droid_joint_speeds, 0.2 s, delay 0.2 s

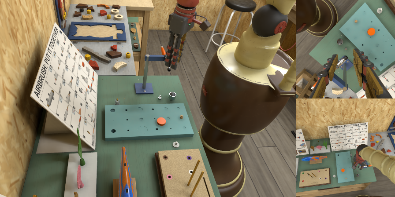R joints -18 -7 24 117 1 45 57, 420 127 223, 0 1 -100, 64 77 1, 40. Torso joints 256. Base. Camera 634 854 713, -13 -72 -68, -99 9 10

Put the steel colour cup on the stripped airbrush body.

[-0.29, 0.12, 0.09, -0.02, -0.18, -0.15, -1.49, 0.70, 0.000, 0.000, 0.000, 0.00]
